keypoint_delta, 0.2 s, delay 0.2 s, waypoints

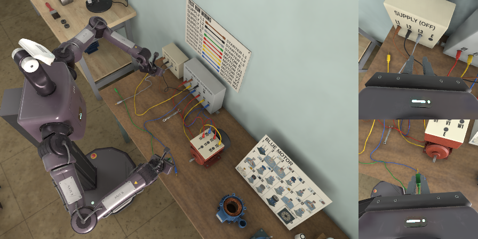R -60 1315 492, 29 82 49, 86 0 -51, 11. L -119 1385 1135, 36 78 52, 82 1 -58, 23. Base. Camera 1520, 0 87 49, 100 0 0

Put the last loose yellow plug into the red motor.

R501500499509501495491501506 L445542535492496513488496507 B500500500
